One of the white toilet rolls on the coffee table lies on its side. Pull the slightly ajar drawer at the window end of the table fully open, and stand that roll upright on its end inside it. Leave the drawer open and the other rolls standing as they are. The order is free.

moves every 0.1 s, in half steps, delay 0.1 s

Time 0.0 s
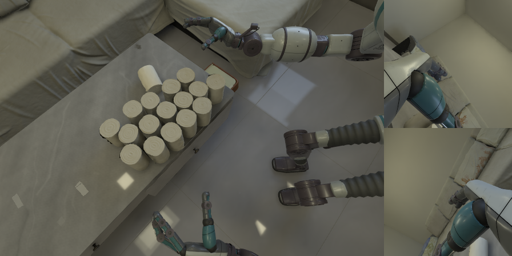C567 R503646418414484452452494588119t521486652i530630654m506630655e673653405 L493641253466484592591520537119t521513652i530370654m506370654e637652166

hold
L502514508t500497501i500503501m500504500
L505534519500500498500t500493501i500507501m500507500
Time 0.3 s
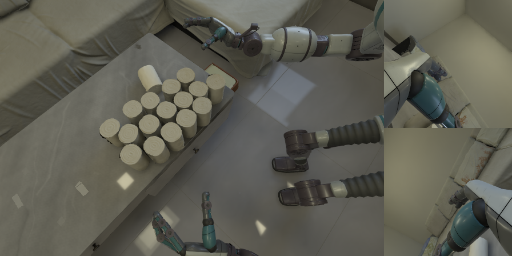C567 R503646418414484452452494588119t521486652i530630654m506630655e673653405 L493641253466484592591520537119t521513652i530371654m506370654e637652166

L510558531496502491500t500490501i500510501m500510500
L514578540491502482500t500490500i500510500m500510500
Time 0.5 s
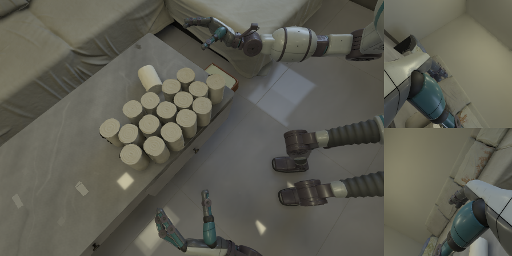C567 R503646418414484452452494588119t521486652i530630654m506630655e673653405 L494644255465484592591519537115t522510653i530375655m506374654e638653167

L515586542489502472500t500490500i500509500m500510500
L515580542485502467500t500490500i500509500m500511500
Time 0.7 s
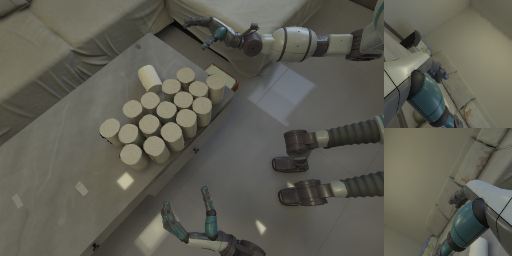C567 R503646418414484452452494588119t521486652i530630654m506630655e673653405 L496654260465490593592513536098t522501653i530384655m506382654e638654168

L514572538483500463500t500490500i500510500m500511500
L515570533483500463500t500489500i500510500m500511500
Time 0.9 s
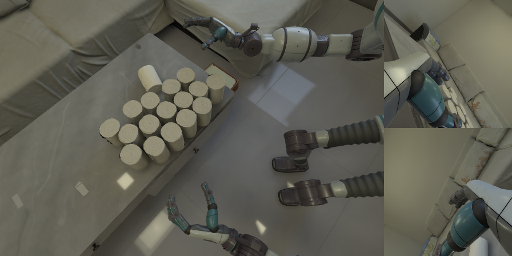C567 R503646418414484452452494588119t521486652i530630654m506630655e673653405 L497662264465499594594504535085t522495653i530389655m506390654e639654169

L515570535483498463500t500489500i500510500m500510500
L513568536483496463500t500491500i500509500m500505500
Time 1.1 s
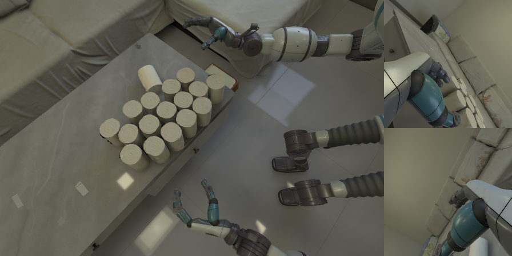C567 R503646418414484452452494588119t521486652i530630654m506630655e673653405 L498668267465506594594496535074t522490653i530395655m506395654e639654169

L514570538483496463500t500497500i500504500m500505500e501522531
L514568538483494465500t500498500i500503500m500504500e497524536
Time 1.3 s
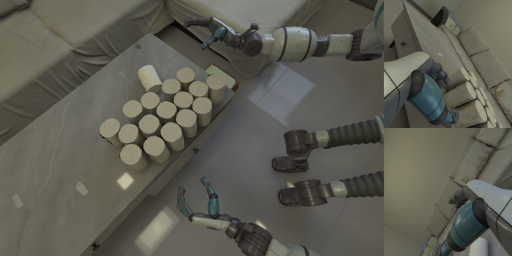C567 R503646418414484452452494588119t521486652i530630654m506630655e673653405 L500678271466519592591483537061t522482653i530402655m506400654e640656172

L512568538483492465500i500503500m500501500e497530546
L512568540483492465500t500489499i500509499m500503499e496538559
